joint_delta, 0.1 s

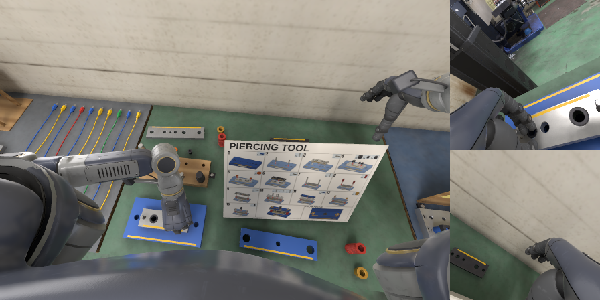R joints 70 63 -54 120 58 -101 27, 432 -300 326, 0 0 -100, 100 0 0, 96, tips 15 -12 123, 21 106 124, 4 106 125, -13 107 122, -28 104 102. L joints 67 58 -128 116 81 -84 -106, 162 168 58, 0 0 -100, 97 26 -1, 11, tips 15 -25 124, 24 -50 125, 7 -52 125, -10 -40 66, -22 -39 59. Torso joints 712. Base. Head 8 62. Camera 96 9 694, 46 7 -88, 14 -99 0

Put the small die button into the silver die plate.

L500500500500500500500493t500494500i500501500m500501500r501500500l500500500
